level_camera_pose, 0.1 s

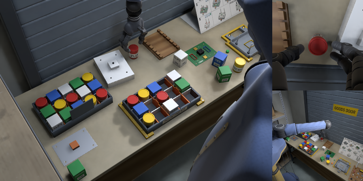R -9 1177 1218, -1 100 0, -81 -1 -59, 67, tips 0 -45 177, 15 44 178, -15 44 178. Base. Camera 1268, 0 79 61, 100 0 0
R498794555499600500419499441067t500500500i500500500m500500500 B500500500

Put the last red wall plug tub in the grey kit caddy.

R498796555499600500419499441065t500501500i500499500m500499500
